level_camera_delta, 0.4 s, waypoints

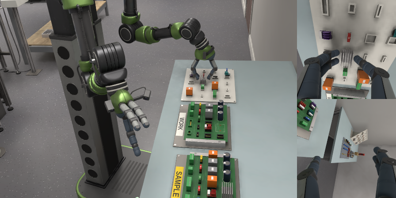R -67 529 636, 36 41 -84, 16 -91 -38, 126, tips 0 -75 146, 12 74 147, -12 74 147. L 198 751 1324, -6 100 -6, 98 4 -19, 35, tips 0 27 145, 12 -25 146, -12 -25 146. Base. Camera 787, -4 54 84, 100 8 0

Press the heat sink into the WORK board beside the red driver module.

R500500500500500500500i500500500m500500500 L500505500500500500499t500499500i500500500m500500500 B500500500
